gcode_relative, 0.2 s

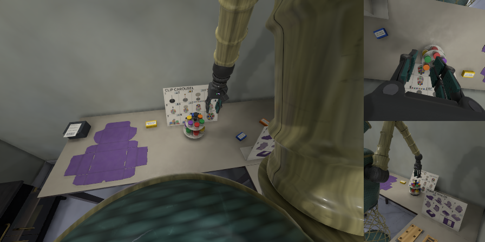R 578 -277 316, 0 1 -100, 20 98 1, 42. Base. Camera 126 -15 781, 64 -13 -76, -19 -98 0

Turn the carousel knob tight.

G91 G1 X-3.6 Y-3.3 Z1.4
